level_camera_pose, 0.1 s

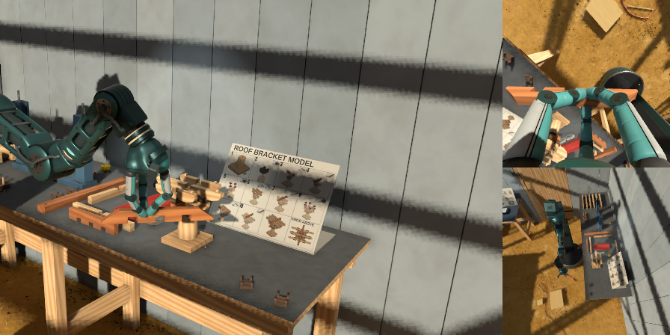R -204 409 984, 0 100 0, -99 0 16, 12, tips 0 -8 149, 6 4 152, -24 14 153. Base. Camera 696, 2 29 96, 100 -7 0
R449602496500600500401500516012t500500500i500500500m500500500 B500500500

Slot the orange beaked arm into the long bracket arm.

R449602496500600500401500516000t500505497i485491490m520488490 B478499567
